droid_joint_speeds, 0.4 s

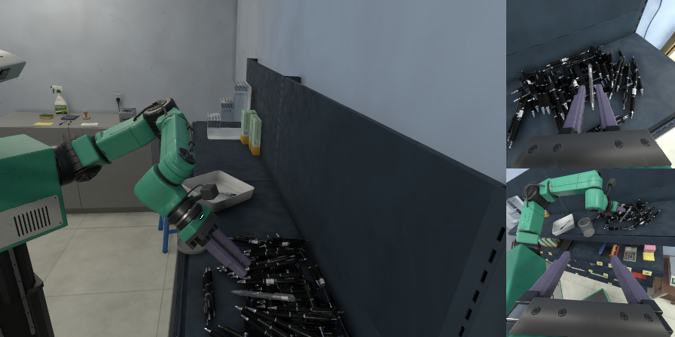R joints 22 95 8 126 -30 63 -14, 310 -79 252, 18 85 -50, 82 -41 -39, 80. L joints -48 133 53 98 -113 65 78, 588 243 88, 71 30 -64, 39 -92 0, 20. Torso joints 865. Camera 897 -178 511, -53 76 -38, 80 59 5

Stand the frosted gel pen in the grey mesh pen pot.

[0.00, 0.00, 0.00, 0.00, 0.00, 0.00, 0.00, 0.00, 0.02, -0.02, -0.03, 0.13, -0.05, 0.03, 0.11, 0.75, 0.000]
